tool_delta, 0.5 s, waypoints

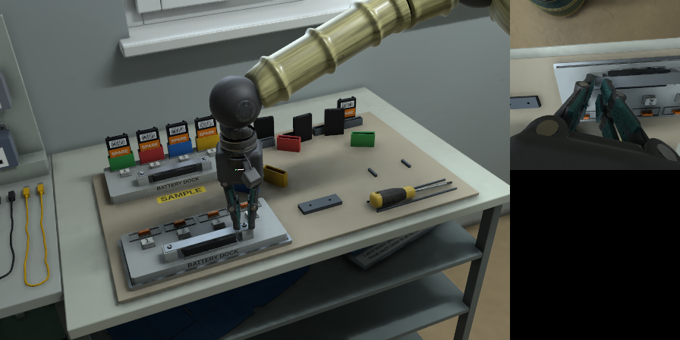R -52 589 773, -1 100 0, -100 -1 -1, 15. Base. Camera 667, -3 54 84, 100 5 0

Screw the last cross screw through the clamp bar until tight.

R506510500500500380500 B500500500
